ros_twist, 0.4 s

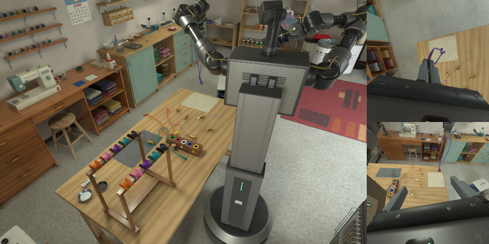R 328 60 652, 20 84 -50, 96 -7 27, 110. L 604 547 563, 32 14 -94, -54 -78 -30, 5. Base. Camera -1040 -24 1112, 72 32 -61, 38 -93 -5

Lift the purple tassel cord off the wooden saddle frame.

right_twist: {linear: {x: 0.000, y: 0.000, z: 0.000}, angular: {x: 0.00, y: 0.00, z: 0.00}}
right_gripper: {position: 0.110}
left_twist: {linear: {x: 0.009, y: 0.112, z: -0.186}, angular: {x: 0.18, y: 0.07, z: -0.36}}
left_gripper: {position: 0.000}
cmd_vel: {linear: {x: 0.000, y: 0.000}, angular: {z: 0.000}}
